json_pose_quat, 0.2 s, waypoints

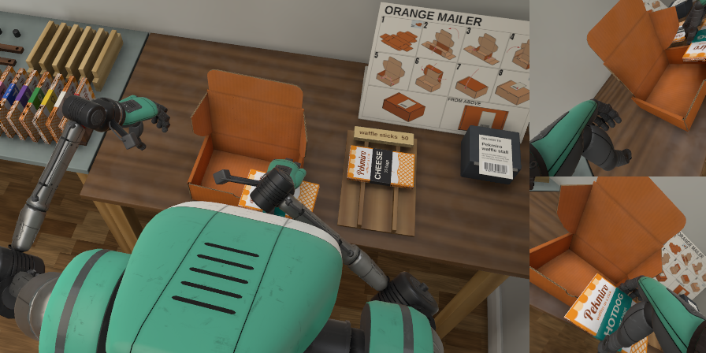R 447 17 881, -1 0 -100, 100 -6 -1, 93, tips 16 -7 124, 21 102 125, 4 101 125, -13 100 121, -28 98 105. L 528 321 907, 6 -2 -100, -87 49 -6, 49, tips 15 -15 125, 21 -79 125, 4 -79 125, -13 -79 122, -27 -81 109. Base. Camera -117 -74 1890, 51 11 -85, 20 -98 -1
{"right": {"position": [0.447, 0.017, 0.881], "rotation": [0.002, -0.729, -0.685, 0.003], "gripper": 0.093, "thumb": [0.016, -0.007, 0.124], "index": [0.021, 0.102, 0.125], "middle": [0.004, 0.101, 0.125], "ring": [-0.013, 0.100, 0.121], "little": [-0.028, 0.098, 0.105]}, "left": {"position": [0.528, 0.321, 0.907], "rotation": [0.020, -0.504, 0.863, -0.025], "gripper": 0.049, "thumb": [0.015, -0.015, 0.125], "index": [0.021, -0.079, 0.125], "middle": [0.004, -0.079, 0.125], "ring": [-0.013, -0.079, 0.122], "little": [-0.027, -0.081, 0.109]}, "base": [0.000, 0.000, 0.000]}

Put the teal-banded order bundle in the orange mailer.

{"right": {"position": [0.473, 0.060, 0.879], "rotation": [0.002, -0.728, -0.685, 0.002], "gripper": 0.079, "thumb": [0.015, 0.009, 0.127], "index": [0.021, 0.094, 0.127], "middle": [0.004, 0.099, 0.125], "ring": [-0.013, 0.094, 0.122]}, "left": {"rotation": [0.019, -0.505, 0.862, -0.027], "little": [-0.028, -0.081, 0.109]}, "base": [-0.001, 0.000, 0.000]}
